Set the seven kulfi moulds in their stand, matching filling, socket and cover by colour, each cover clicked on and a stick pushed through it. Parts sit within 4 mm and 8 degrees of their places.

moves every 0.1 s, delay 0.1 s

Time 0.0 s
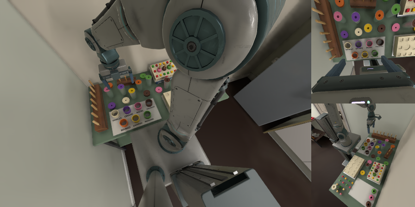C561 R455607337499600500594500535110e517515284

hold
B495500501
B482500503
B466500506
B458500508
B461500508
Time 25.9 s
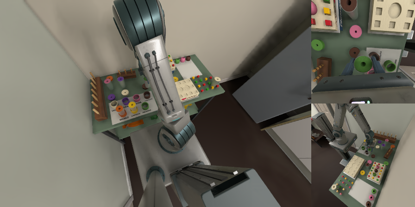C561 R484650380506600504546501411050e491529319

R503498446499507500500
R502498448500507500500
R502498452500507500500
R502498464500505500500
R502498478499503500500
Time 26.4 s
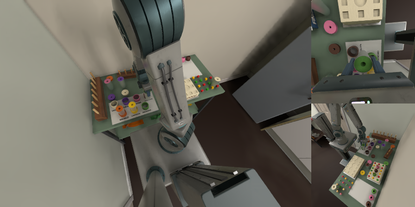C561 R486650353506600503534501406050e497521302

R501499490
hold
hold
hold
hold
R495500494
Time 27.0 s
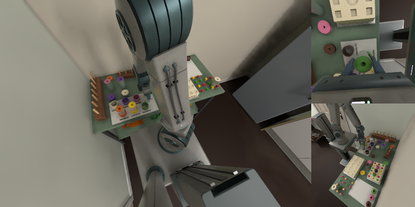C561 R486650349506600502533500405050e499520299

R489501488
R486506484
R486510484
R491513490
R497515496
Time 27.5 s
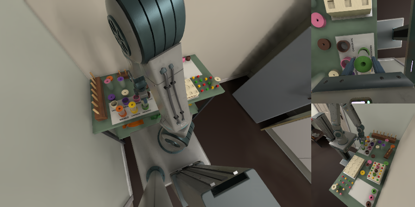C561 R480653342507600502533500406050e496520298

R500520499
R500522500
R500516500
R500508500
hold
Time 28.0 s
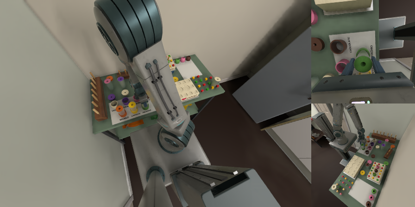C561 R480663342507600502533500405050e489525304

R500501500
hold
R500501500501500500500
hold
hold
R500502501500500500514
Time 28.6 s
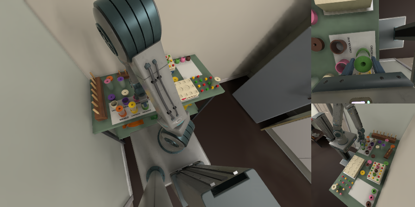C561 R480663342507600502533500405050e488525305

hold
hold
hold
R501498499
R501490500
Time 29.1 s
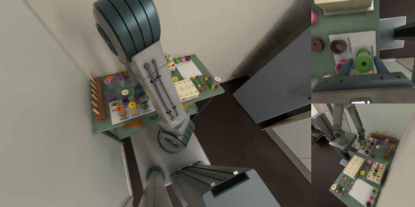C561 R480663342507600502533500405064e488525305

R501481501500500500508
R504473507500496501500
R508471515500491501500
R516478527499486500500
R521487536499483500500
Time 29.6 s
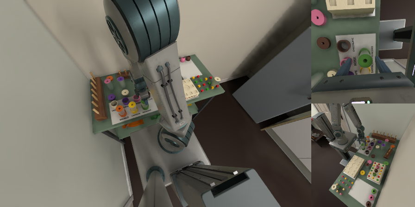C561 R482653345506600503538500408072e496521299

R523495541499482501500
R524498541499482501500
R525501541499482501500
R524502542499482501500
R524503542499482500500
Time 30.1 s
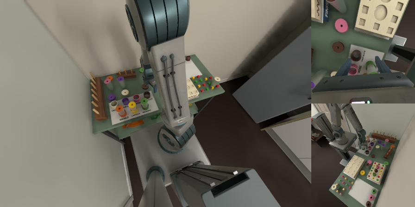C561 R494650366503600502566500425072e501522310

R524503541499482500500
R524503541499482501500
R524503541500482501500
R524503541500482501500
R524503541499482501500
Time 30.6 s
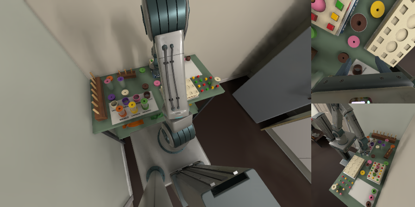C561 R507651388502600501587499450072e506529326

R524503540499482501500
R522503536500484501500
R516502527500488500500
R510501517500492500500
R504501508
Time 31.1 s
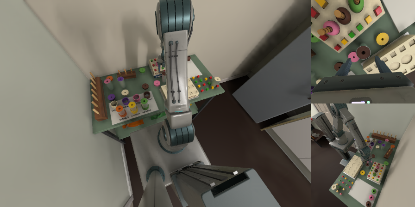C561 R518653407500600500597500478072e513537340

R501500502
hold
hold
hold
R500508500
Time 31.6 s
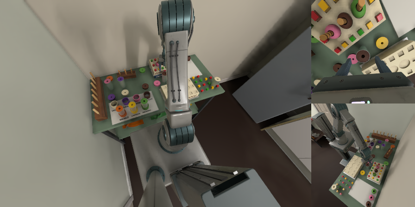C561 R519653409500600500598500481072e514538341

R500517501
R500524501
R500524501
R499518500
R499511500
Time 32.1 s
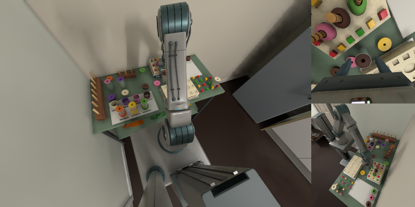C561 R519662409500600500598500481072e514542345

R500505500
R500502500
hold
R499500500500500500471
hold
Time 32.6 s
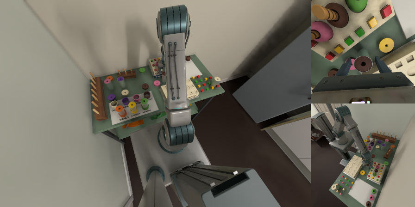C561 R519665410500600500598500481072e514544347

hold
hold
hold
R501500500500500500492
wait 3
R499489499
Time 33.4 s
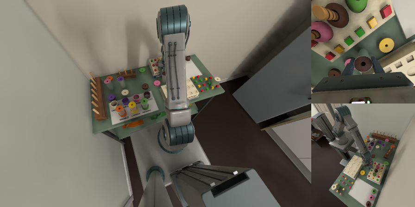C561 R519665410500600500598500481049e514544347

R498477497
R490465489
R481461478
R472469468
R466482460
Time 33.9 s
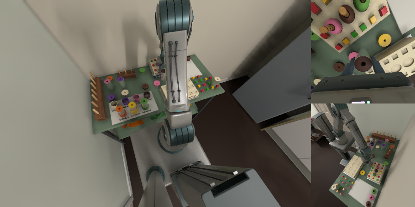C561 R515652405500600501598500481049e512536338

R463494457
R463500457
R464502458
R467502461
R475501471
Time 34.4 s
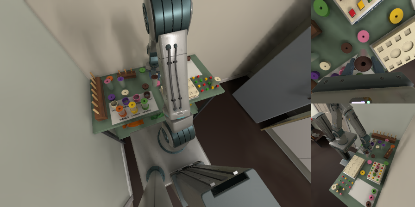C561 R496649383500600501598500481049e506527322

R484500482
R493500492
hold
hold
hold
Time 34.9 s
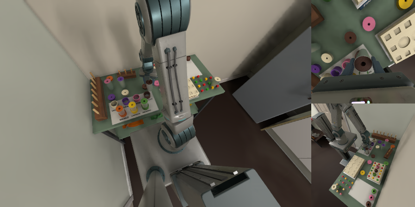C561 R488649374500600500598500481049e503525317

hold
R495500494
R489502488
R486506484
R486510484
R491513490
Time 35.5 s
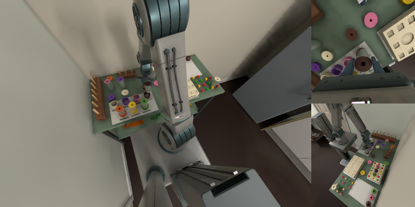C561 R485651370500600500598500481049e502525316

R497515496
R500520499
R501522500
R500517500
R500508500
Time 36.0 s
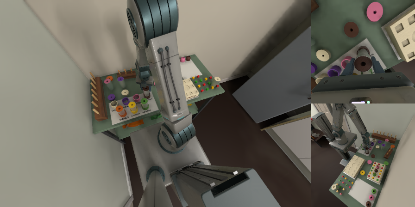C561 R482660367500600500598500481049e498528321

R500502499
R500501500
hold
hold
R500502500500499500515
hold
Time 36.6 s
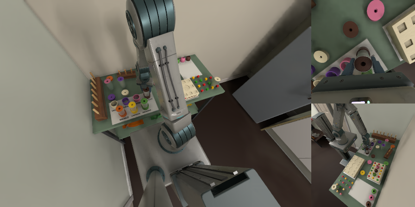C561 R482663367500600500598500481049e497529323

R500501500500500500500
hold
R500498500
R500491500
R499481500500500500508
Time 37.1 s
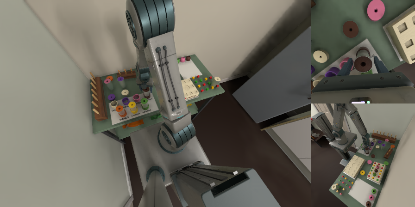C561 R482663367500600500598500481064e497529323

R495467501
R488459504
R473465508
R460478511
R451491513
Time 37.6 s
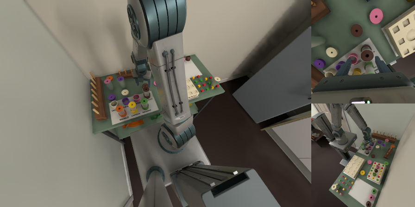C561 R476647369500600501598500481072e499524314

R449498514
R450503514
R450506514
R450507514
R450508513
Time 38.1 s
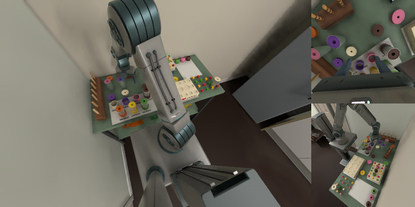C561 R450646376500600500598500481072e487531319

R450508513
R449508514
R450508514
R451508514
R453507513
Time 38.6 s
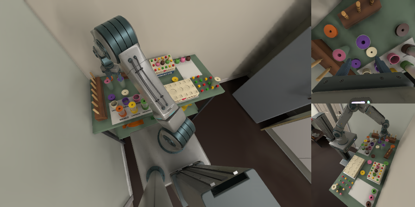C561 R423650383500600500598500481072e471545326

R457507512
R469505509
R481503505
R492501502
R497500501
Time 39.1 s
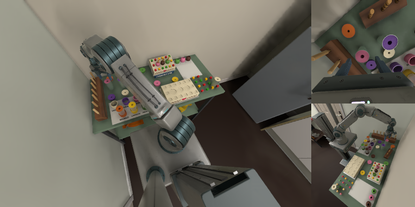C561 R404653388500600500598500481072e461560331

hold
hold
hold
R501508500
R501518501
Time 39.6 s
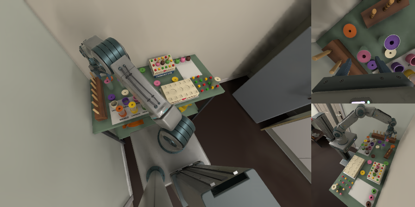C561 R403653389500600500598500481072e460560331

R502525501
R501524501
R501519500
R501512500
R501505500
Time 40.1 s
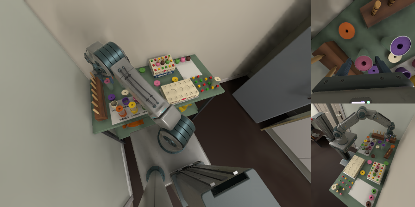C561 R404664389500600500598500481072e459565333

R500502500
R500500500500500500471
R500500499
hold
hold
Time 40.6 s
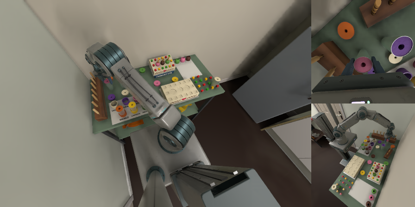C561 R404665389500600500598500481050e458566333

hold
hold
R500489500500500500490
R501476500
R506460498
R513450495
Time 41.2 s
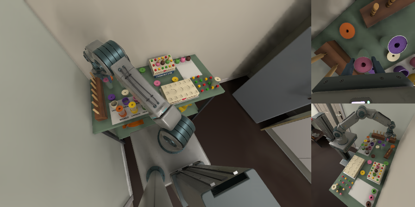C561 R404659389500600500598500481050e459563332

R525451491
R536459487
R545472483
R550483481
R553493480
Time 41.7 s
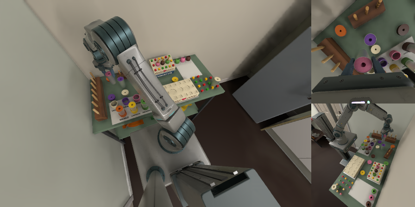C561 R421639382500600500598500481050e472543324

R554499480
R553504480
R552508480
R547515482
R541521485
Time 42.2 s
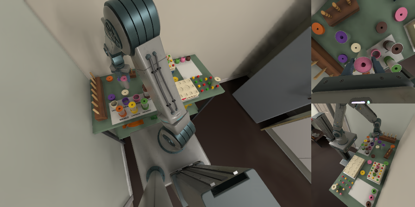C561 R449641372500600500598500481050e488529315

R526521490
R512517495
R503510498
R500503500
hold
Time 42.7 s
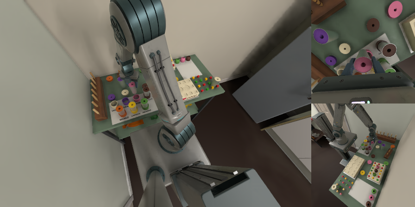C561 R459650368500600500598500481050e491528315

hold
hold
R503500493
R506502486
R508506481
R508511481
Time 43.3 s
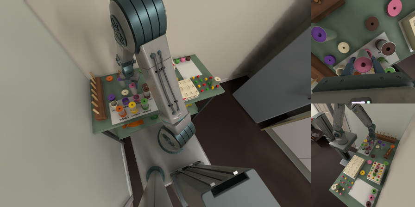C561 R460650366500600500598500481050e491527314

R505514488
R502516495
R500520499
R500522500
R500516500
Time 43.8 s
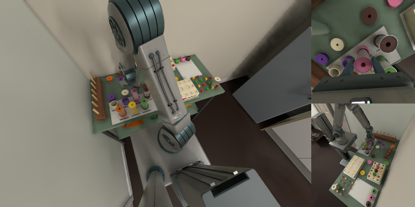C561 R462658360500600500598500481050e489529316

R500508500
R501503500
hold
hold
R500501500500500500514
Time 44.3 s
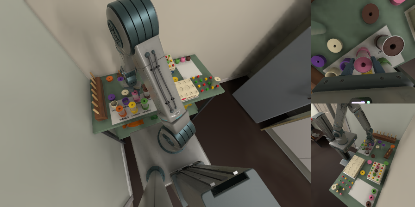C561 R462663360500600500598500481050e487531319

hold
hold
hold
R500498500
R500491500
R500482501500500500508
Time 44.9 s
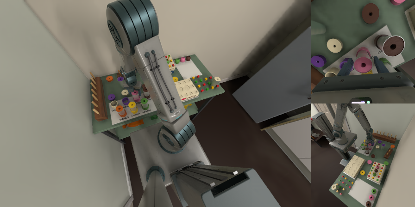C561 R462663360500600500598500481064e487531319

R497470504
R491464509
R480471520
R471484530
R465496536
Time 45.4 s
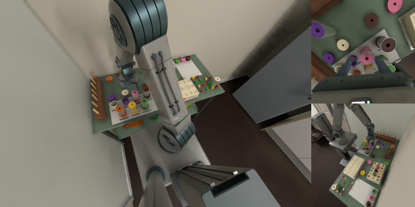C561 R457649365500600500598500481072e491527314

R464503537
R464507536
R465509536
R467509534
R471508531
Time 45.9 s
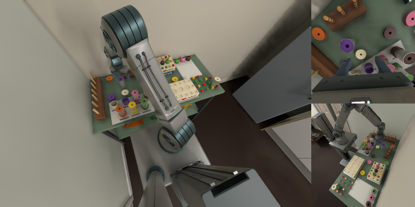C561 R439650384500600499598500481072e479539325

R478506523
R486504515
hold
R499500502
hold
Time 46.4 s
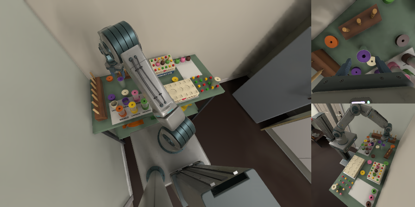C561 R429653394500600500598500481072e473550333

hold
hold
R502508500
R503517501
R502524501
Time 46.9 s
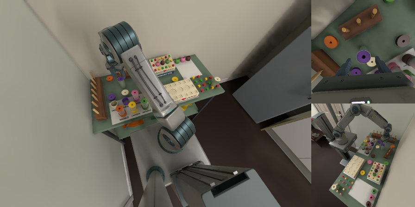C561 R429655394500600500598500481072e473550333

R501525500
R500519500
R500512500
R500505500
hold
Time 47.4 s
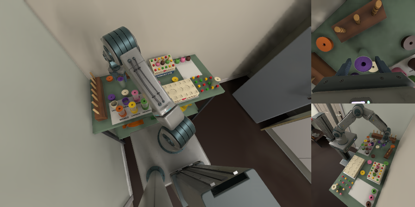C561 R429665395500600500598500481072e471555336

hold
R500500500500500500470
hold
hold
hold
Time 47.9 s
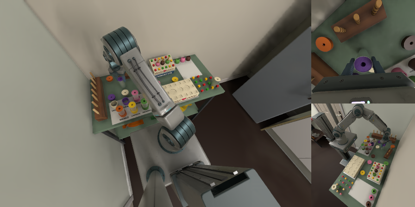C561 R429665395500600500598500481050e470555336

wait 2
R500491499500500500490
R501482495
R505476481
R510475465
R513478454
R514483451
